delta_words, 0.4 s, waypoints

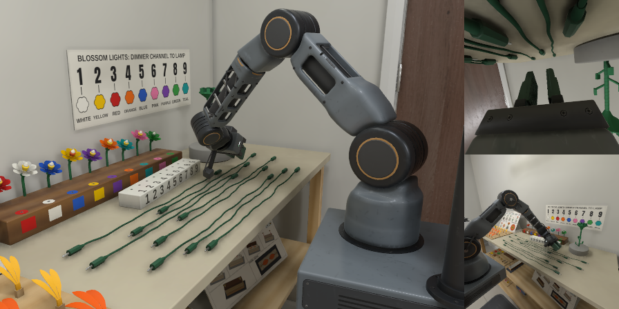R 16 303 1181, 44 52 73, -86 1 51, 20. Base. Camera 366, 0 25 97, 100 0 0

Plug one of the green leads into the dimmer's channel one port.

R right 3 down 17 away 7 tipaway 3 ccw 4 tipright 1
